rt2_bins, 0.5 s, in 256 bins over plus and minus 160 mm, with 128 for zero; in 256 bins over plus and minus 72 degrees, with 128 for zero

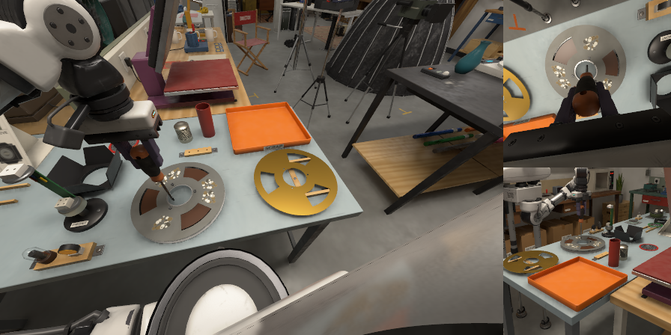R 548 91 192, 0 0 -100, 20 98 0, 31. Base. Camera 243 -28 453, 61 -23 -76, -36 -93 0

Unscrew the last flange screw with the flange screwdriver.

0 124 132 127 128 128 126 205 128 128 128
